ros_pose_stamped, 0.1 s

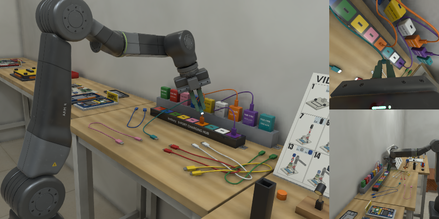R 600 -67 111, 30 -20 -93, 71 -60 36, 11. Base. Camera -130 -672 385, 65 70 -29, 74 -67 4
pose: {position: {x: 0.6003, y: -0.0672, z: 0.1108}, orientation: {x: 0.891, y: 0.416, z: 0.093, w: 0.157}}
gripper: {position: 0.0111}
base: {forward: 0.0000, left: 0.0000, turn_left: 0.000}

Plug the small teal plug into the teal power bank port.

pose: {position: {x: 0.6242, y: -0.1042, z: 0.1218}, orientation: {x: 0.922, y: 0.327, z: 0.163, w: 0.126}}
gripper: {position: 0.0000}
base: {forward: -0.0002, left: 0.0000, turn_left: 0.000}
